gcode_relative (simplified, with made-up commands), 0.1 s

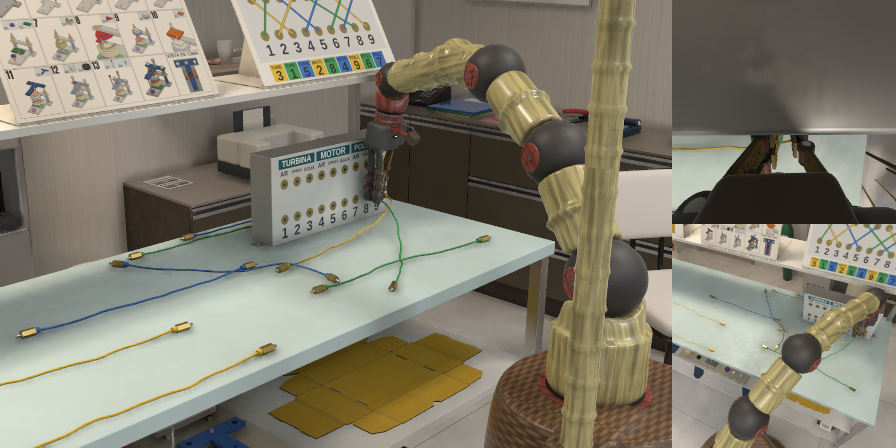R 758 -344 890, 17 0 -99, -3 -100 0, 13. Base. Camera -500 1280 1467, 62 -73 -30, -76 -65 0

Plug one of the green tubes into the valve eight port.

G91 G1 X1.2 Y0.5 Z-1.1 A0.0 B0.0 C0.0 S0.2
